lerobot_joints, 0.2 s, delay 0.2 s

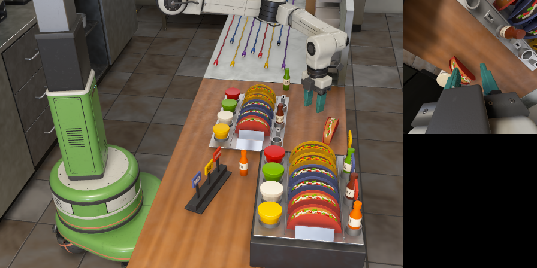R joints -9 79 88 74 -79 -89 81, 812 -286 952, -1 0 -100, -57 82 1, 45. Torso joints 459. Base. Camera 440 -1820 1917, -1 82 -57, 100 -2 -4
{"j1.pos": -9.2, "j2.pos": 78.9, "j3.pos": 87.9, "j4.pos": 73.6, "j5.pos": -79.0, "j6.pos": -89.1, "j7.pos": 80.7, "grip.pos": 48, "t1.pos": 459.4, "forward.pos": 0.0, "left.pos": 0.0, "turn_left.pos": 0.0}

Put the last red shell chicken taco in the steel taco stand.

{"j1.pos": -5.1, "j2.pos": 76.9, "j3.pos": 84.9, "j4.pos": 57.1, "j5.pos": -76.4, "j6.pos": -87.0, "j7.pos": 68.2, "grip.pos": 48, "t1.pos": 459.4, "forward.pos": 0.1, "left.pos": -0.1, "turn_left.pos": 0.0}
